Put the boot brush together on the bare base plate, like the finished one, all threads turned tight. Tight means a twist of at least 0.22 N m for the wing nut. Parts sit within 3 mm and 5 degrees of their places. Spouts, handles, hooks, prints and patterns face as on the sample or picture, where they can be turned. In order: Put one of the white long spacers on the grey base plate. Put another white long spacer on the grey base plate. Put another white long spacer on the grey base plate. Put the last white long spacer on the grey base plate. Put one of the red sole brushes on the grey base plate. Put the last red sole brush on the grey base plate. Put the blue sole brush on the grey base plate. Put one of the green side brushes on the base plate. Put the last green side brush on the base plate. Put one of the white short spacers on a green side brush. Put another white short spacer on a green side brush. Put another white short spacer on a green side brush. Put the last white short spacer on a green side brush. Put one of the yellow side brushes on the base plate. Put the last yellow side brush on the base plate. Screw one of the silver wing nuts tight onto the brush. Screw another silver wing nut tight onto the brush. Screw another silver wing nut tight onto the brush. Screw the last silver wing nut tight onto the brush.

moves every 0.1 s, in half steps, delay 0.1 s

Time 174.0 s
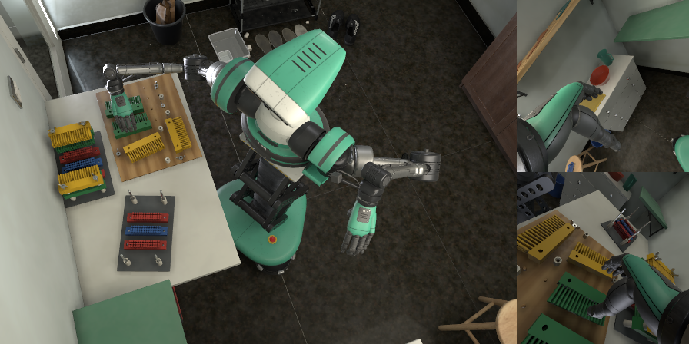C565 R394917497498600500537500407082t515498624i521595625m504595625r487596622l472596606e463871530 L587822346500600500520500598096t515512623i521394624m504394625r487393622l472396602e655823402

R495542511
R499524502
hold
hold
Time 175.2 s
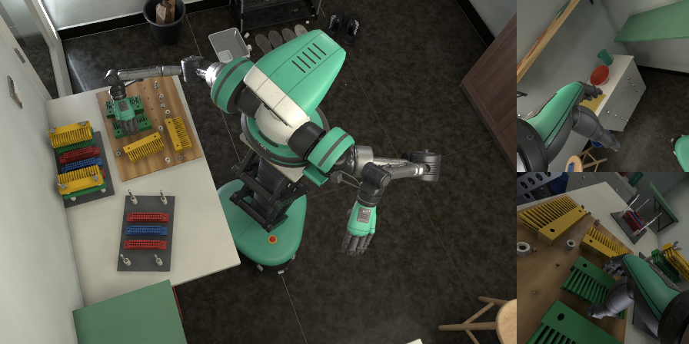C565 R393932499499600500538501407082t515498624i521595625m504595625r487596622l472596606e462873527 L587822346500600500520500598096t515512623i521394624m504394625r487393622l472396602e655822402

hold
hold
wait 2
Rt500503500i500497500m500497500r500499499l500498501
R500500500t500505500i500495500m500495500r500497499l500496502
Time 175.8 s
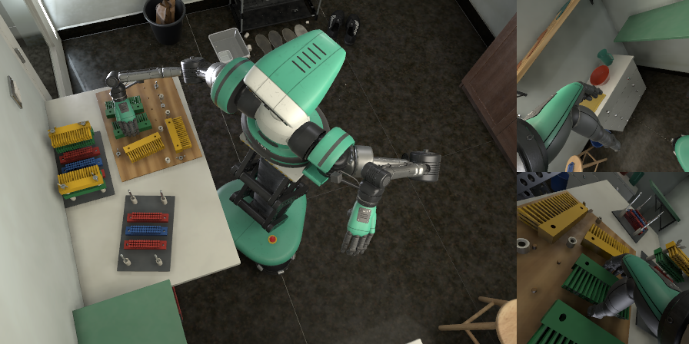C565 R393933499499600500538501407080t515499624i521595625m504594625r487596622l472596607e462874527 L587822346500600500520500598096t515512623i521394624m504394625r487393622l472396602e655822402

Rt500505500i500495500m500495500r500496500
Rt500505500i500495500m500495500r500494500l500496502
Rt500505500i500495500m500495500r500494500
Rt500505500i500494500m500495500r500495500l501496501
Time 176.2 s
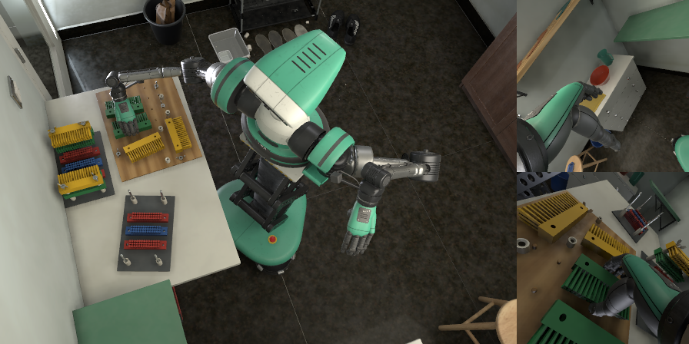C565 R393933499499600500538501407070t515504624i521589625m504589625r488589621l472590609e462874527 L587822346500600500520500598096t515512623i521394624m504394625r487393622l472396602e655822402

Rt500512500m500498500r500495500l500496500
Rt502535496i500484500m500493499l500498500
Rt504555486i499473497m500487498r500493500l499503499
Rt504559481i499469495m500485497r500492500l500503499
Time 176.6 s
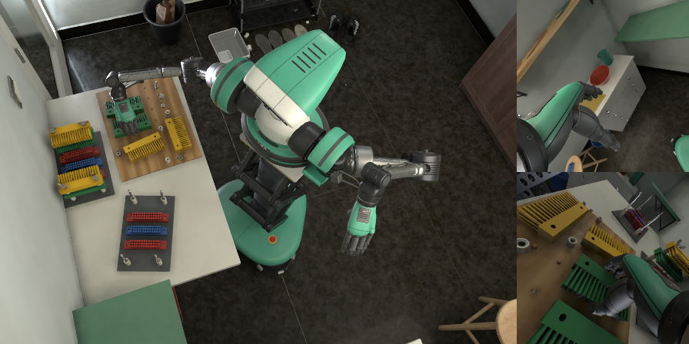C565 R393933499499600500538501407066t517507625i521588625m504588625r487587621l473586610e462874527 L587822346500600500520500598096t515512623i521394624m504394625r487393622l472396602e655822402

R502496501t503558480i500467494m500482497l500502500
R502482501
R500462500i500466494
R500438500
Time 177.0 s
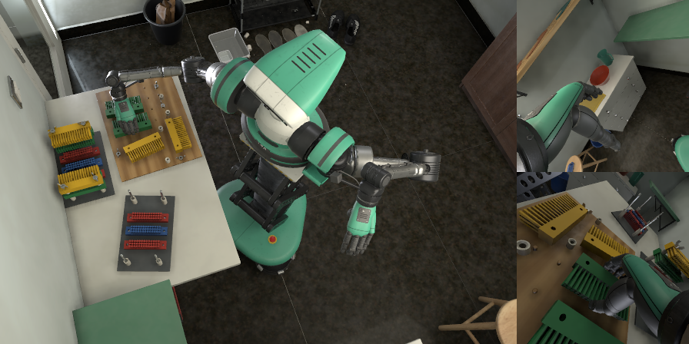C565 R393930499499600500538501407065t517508625i521588625m504588625r487587622l473587610e463873528 L587822346500600500520500598096t515512623i521394624m504394625r487393622l472396602e655822402

R501418498
R501410498
R501412494
R505430476498502499500e499484513
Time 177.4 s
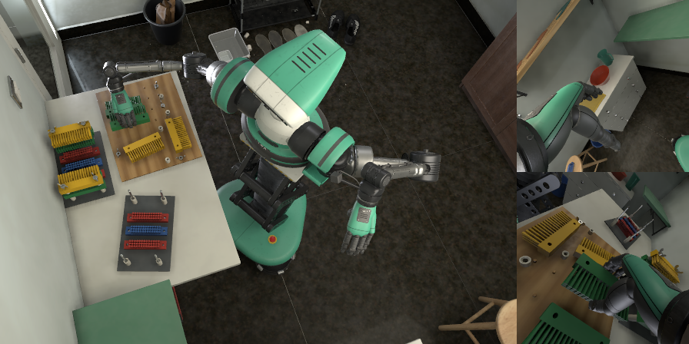C565 R393913499498600500538501407065t517508625i521588625m504588625r487587622l473587610e463870531 L587822346500600500520500598096t515512623i521394624m504394625r487393622l472396602e655822402

R509448453498504499500t501557480m501482497r501492499l500499500e499480515
R514468427500506500500e498488508
R516478406500508500500
R520484392500508500500r501491500l500498500
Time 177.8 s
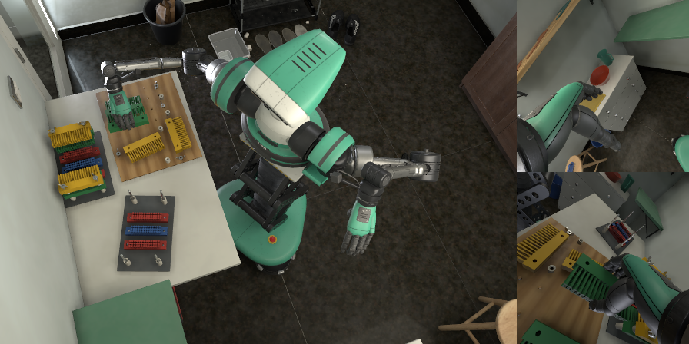C565 R396905485498600500534501406065t516508625i521588625m504588625r487588621l473587610e463868533 L587822346500600500520500598096t515512623i521394624m504394625r487393622l472396602e655822402

R522484389498508499500
R522484389498508499500
R520484388497508501500
R520484388499508502500l500497501e477510469
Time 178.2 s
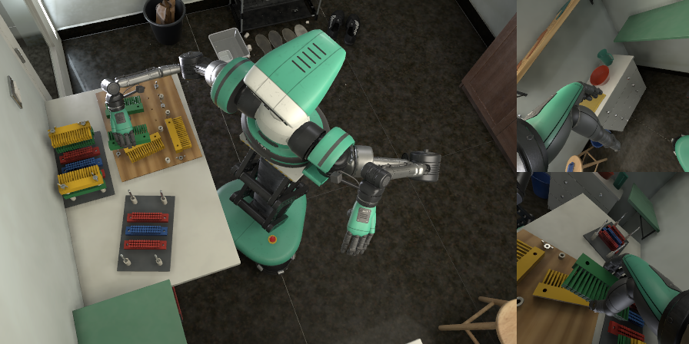C565 R400902463499600501529501404065t516508625i521588625m504588625r487588622l473586609e459869529 L587822346500600500520500598096t515512623i521394624m504394625r487393622l472396602e655822402

R520484388497510501500
R520484388498510499500
R520484388498508499500
R520482388499508502500
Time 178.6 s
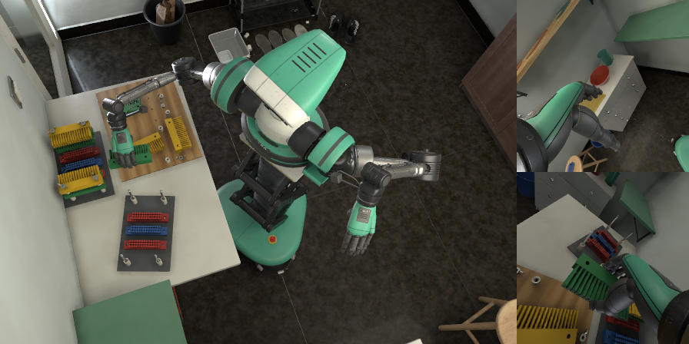C565 R405899440499600501523501403065t516508625i521588625m504588625r487587622l473586610e453870521 L587822346500600500520500598096t515512623i521394624m504394625r487393622l472396602e655822402

R520482388499508502500
R520482388497508501500
R520484388497508501500
R521484386497508501500
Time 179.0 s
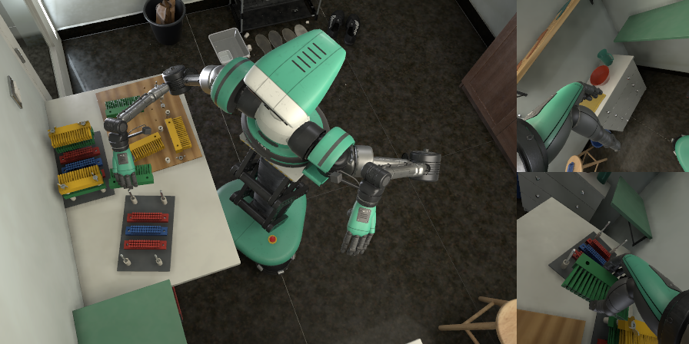C565 R409896418499600501517501401065t516508625i521588625m504588625r487587622l473586610e445871508 L587822346500600500520500598096t515512623i521394624m504394625r487393622l472396602e655822402

R521482386497510501500
R521482386497510501500
R521482386499508502500
R521482386499508502500
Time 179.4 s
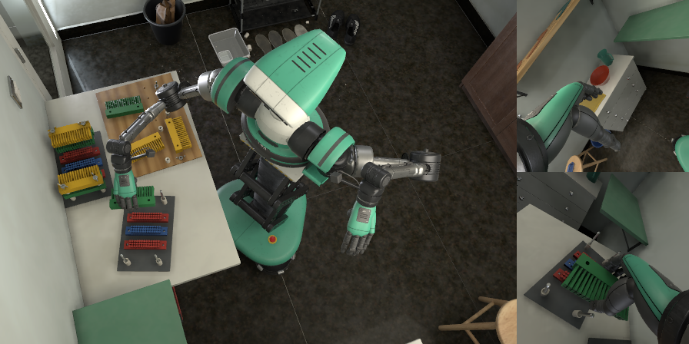C565 R413893395499600501511501401065t516508625i521588625m504588625r487587622l473586610e441873490 L587822346500600500520500598096t515512623i521394624m504394625r487393622l472396602e655822402

R520482388499508502500t501557480l500499500
R520484388497508501500
R520482388497508501500
R520484392499508502500
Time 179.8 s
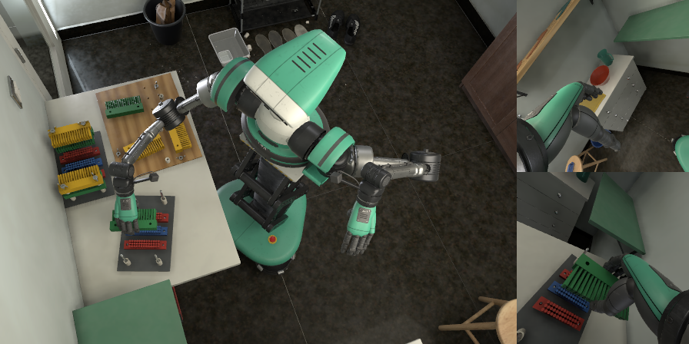C565 R416890373500600500505500400065t515507625i521587625m504588625r487588622l473587609e441871469 L587822346500600500520500598096t515512623i521394624m504394625r487393622l472396602e655822402

R517486402499506502500
R514498423499506502500r501491499l500497501
R509512447
R505532471
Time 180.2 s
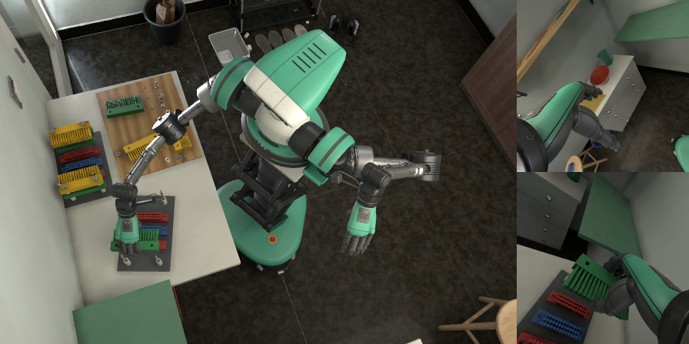C565 R419889356499600500500500400065t515507625i521587625m504588625r488588622l473587610e444868455 L587822346500600500520500598096t515512623i521394624m504394625r487393622l472396602e655822402

R501542489
R501538498
R500524500
hold
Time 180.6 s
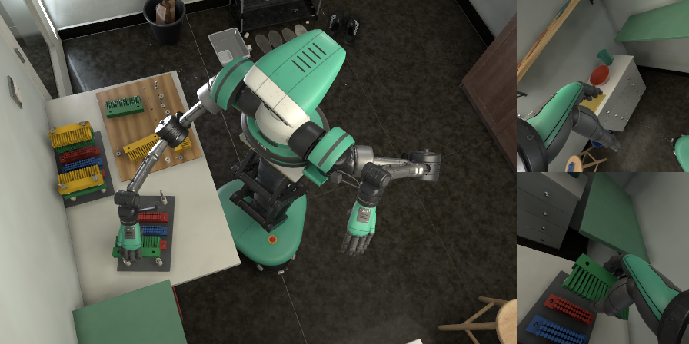C565 R419897355499600500500500400065t515507625i521587625m504588625r488588621l473586610e445870455 L587822346500600500520500598096t515512623i521394624m504394625r487393622l472396602e655822402

hold
hold
hold
R499506502
R501512503501500503500
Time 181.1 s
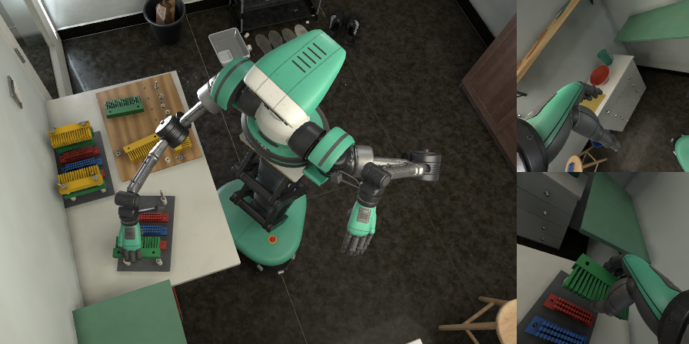C565 R419897355499600500500500400065t515507625i521587625m504588625r488588621l473587610e446870455 L587822346500600500520500598096t515512623i521394624m504394625r487393622l472396602e655822402

R502514501
R500512500502500501500
R500512500
R500512500
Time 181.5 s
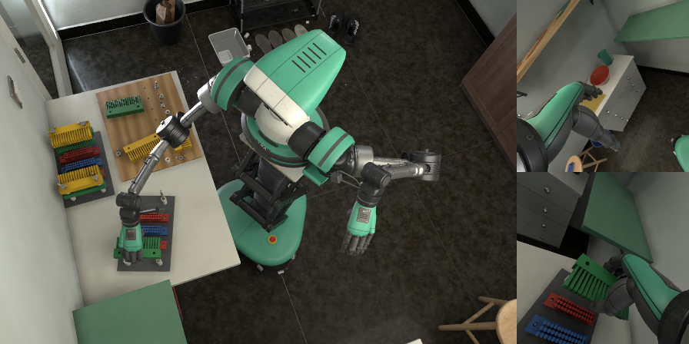C565 R419900355498600501500501400065t515507625i521587625m504588625r488588621l473587610e446871455 L587822346500600500520500598096t515512623i521394624m504394625r487393622l472396602e655822402

R500514500
R500512500
R502512501
R502510501
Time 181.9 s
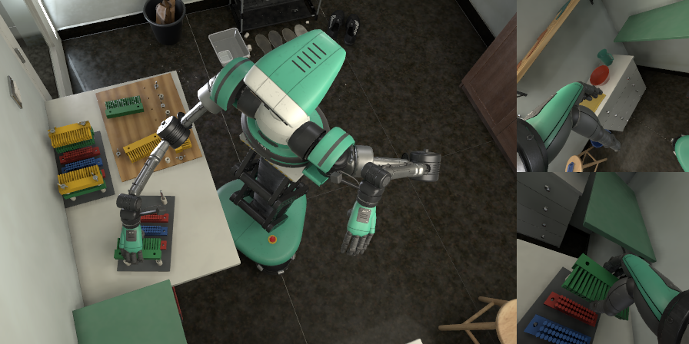C565 R419903355498600501500501400065t515507625i521587625m504588625r488588621l473587610e447872455 L587822346500600500520500598096t515512623i521394624m504394625r487393622l472396602e655822402

R500508500
hold
hold
hold
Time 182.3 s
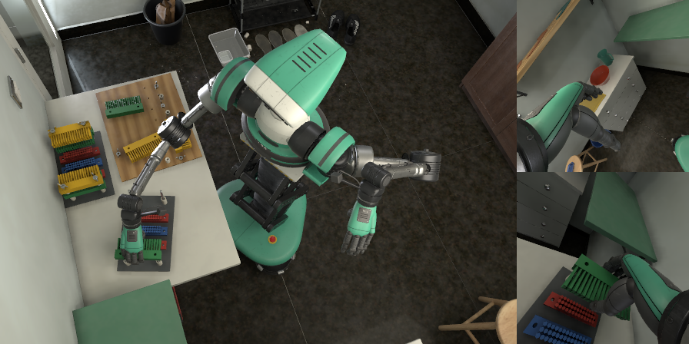C565 R419904355497600501500501400065t515507625i521587625m504588625r488588621l473587610e447872455 L587822346500600500520500598096t515512623i521394624m504394625r487393622l472396602e655822402

R500496500
R498490499
R498490499
R500498500
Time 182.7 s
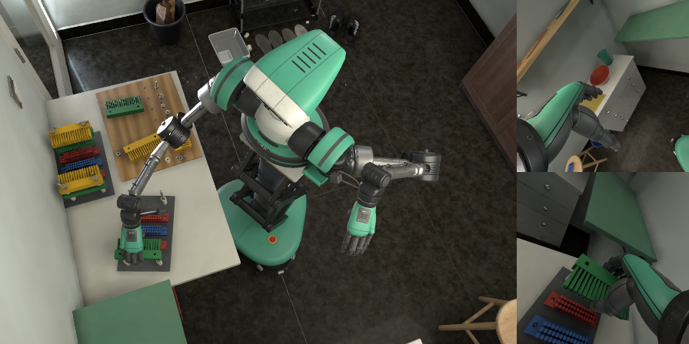C565 R419904355498600501500501400065t514507625i521587625m504588625r488588621l473587610e447872455 L587822346500600500520500598096t515512623i521394624m504394625r487393622l472396602e655822402

R500504500
R500508500t504557480r500491500
hold
hold
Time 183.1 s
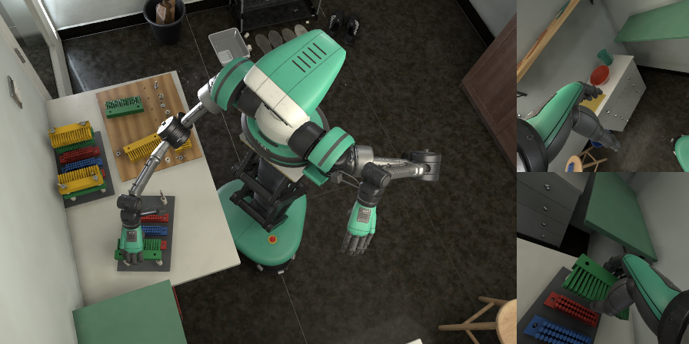C565 R419905355498600501500501400065t515507625i521587625m504588625r487588621l473587610e447872455 L587822346500600500520500598096t515512623i521394624m504394625r487393622l472396602e655822402

hold
R500516500
R500536500
R502554501
R500558500
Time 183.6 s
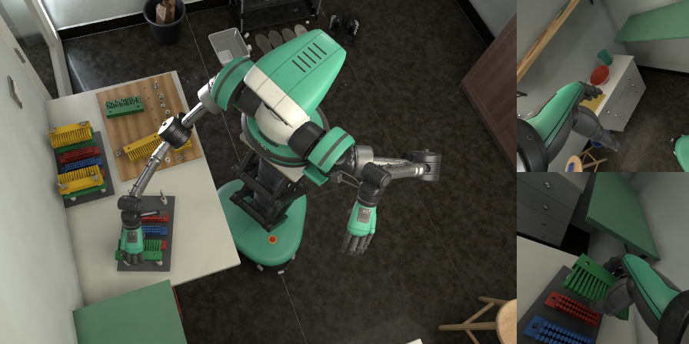C565 R419910355498600501501501400065t515507625i521587625m504588625r487588622l473587610e448874455 L587822346500600500520500598096t515512623i521394624m504394625r487393622l472396602e655822402

R500554500
R499544502
R502532501
R500522500
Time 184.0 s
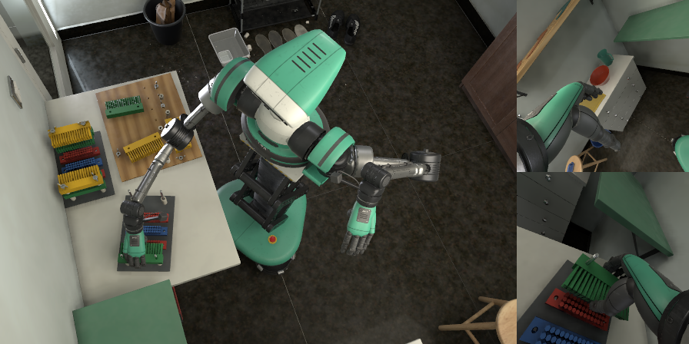C565 R419920355498600501501501400065t515507625i521587625m504588625r487588622l473587610e450876455 L587822346500600500520500598096t515512623i521394624m504394625r487393622l472396602e655822402

R500512500
hold
hold
Rt500531495i500483499m500491499r500496500l500499500
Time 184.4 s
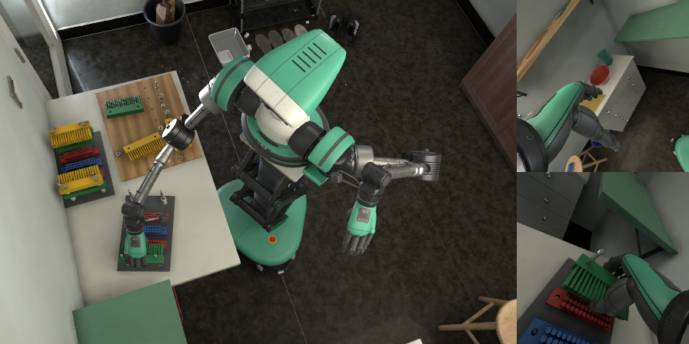C565 R419922355498600501501501400066t515507625i521587625m504588625r487588622l473587610e451876455 L587822346500600500520500598096t515512623i521394624m504394625r487393622l472396602e655822402

Rt500499500i500499500m500499500r500499500l501500500
Ri500501500m500501500r500501500l500501500
Rt500499500i500502500m500502500r500502500l500502500
Ri500502500m500503500r500503500l499502500
Rt500499500i500503500m500503500r500503500l500503499
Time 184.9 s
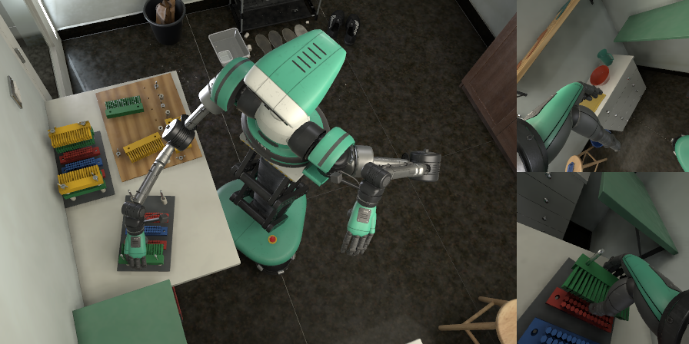C565 R419923355498600501501501400071t515504624i521590625m504590625r487590622l473589609e451876455 L587822346500600500520500598096t515512623i521394624m504394625r487393622l472396602e655822402

Rt501493499i500508500m500508500r500508500l500507497
Rt500490499i500511500m500511500r500511500l500510496
Rt500494500i500508500m500507500r500508500
Rt500499500i500501500m500502500r500502500l500503499
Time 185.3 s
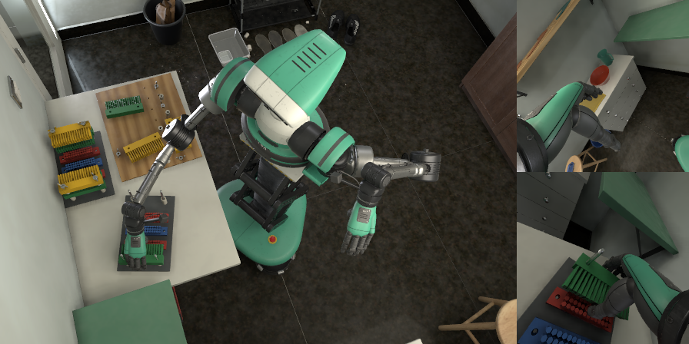C565 R419923355498600501500501400090t515495624i521601625m504600625r487600622l472598605e451876455 L587822346500600500520500598096t515512623i521394624m504394625r487393622l472396602e655822402

R500488500i500497500m500497500r500497500l500499501
R500472500t500502500i500496500m500496500r500496500l500498501
R500448500i500496500m500496500r500496500
R499426502
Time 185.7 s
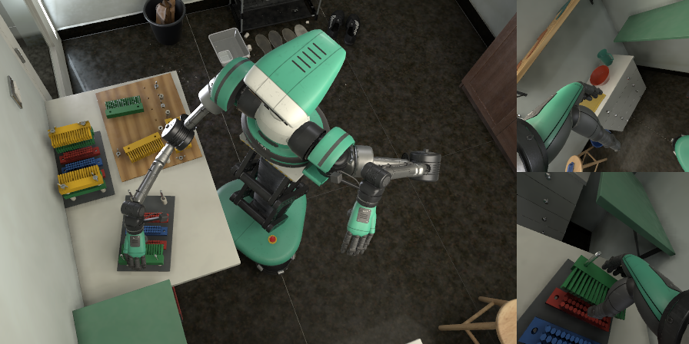C565 R419917355498600501500501400084t515497624i521596626m504597625r487597622l473597606e450875456 L587822346500600500520500598096t515512623i521394624m504394625r487393622l472396602e655822402

R498414510500504500500
R493416523500510500500
R490432544500520500500
R483456569500534500500
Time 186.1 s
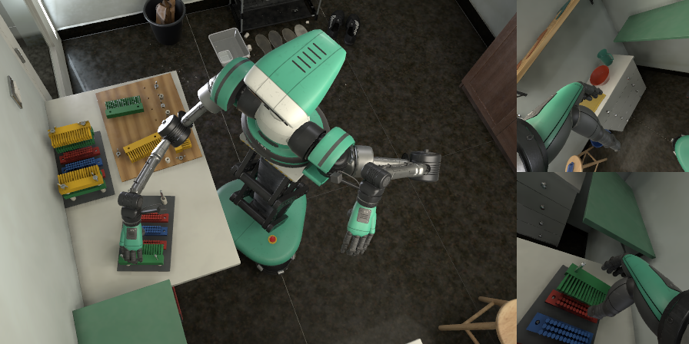C565 R418901359497600500493500400083t515498624i521595626m504596625r487596622l473597606e446873460 L587822346500600500520500598096t515512623i521394624m504394625r487393622l472396602e655822402

R478484589501544498500
R474502603501550498500
R473514609502554501500
R472518611502554501500
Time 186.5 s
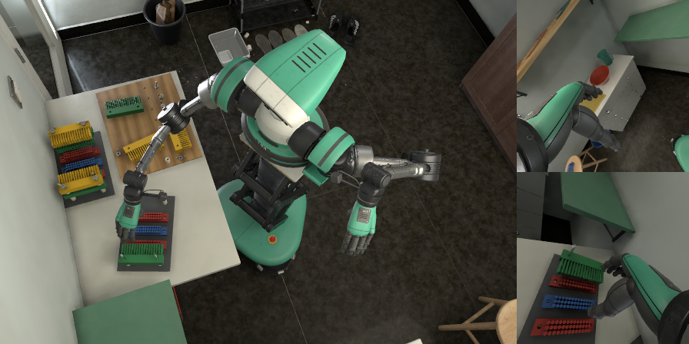C565 R414900379498600501460500408083t515498624i521595626m504596625r487596622l473597606e446878479 L587822346500600500520500598096t515512623i521394624m504394625r487393622l472396602e655822402

R472518611500554500500
R472518611501554498500
R472520611503556499500
R472518611503556499500
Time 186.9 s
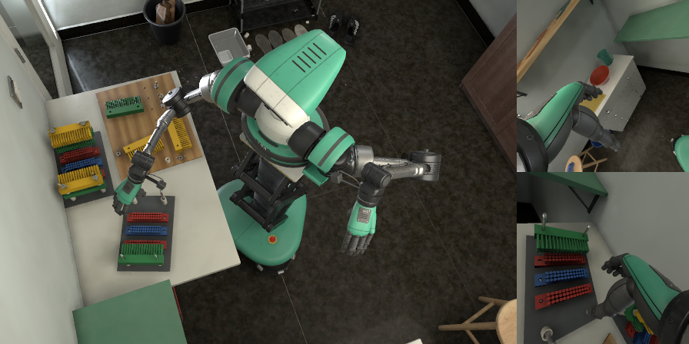C565 R409903402498600501428499430083t515498624i521595626m504596625r487596622l473597606e449880497 L587822346500600500520500598096t515512623i521394624m504394625r487393622l472396602e655822402

R471518613500556500500
R471518613500554500500
R471520613503554499500
R472520611503556499500
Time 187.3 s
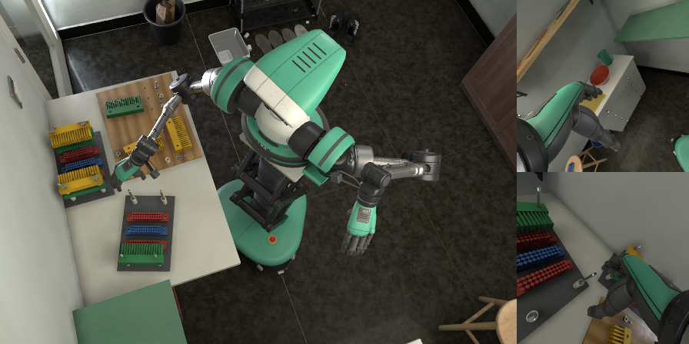C565 R403906424499600500407499462083t515498624i521595626m504596625r487596622l473597606e455879512 L587822346500600500520500598096t515512623i521394624m504394625r487393622l472396602e655822402

R472520611502556501500
R471520613502556501500
R471520613503556499500
R471520613501556498500
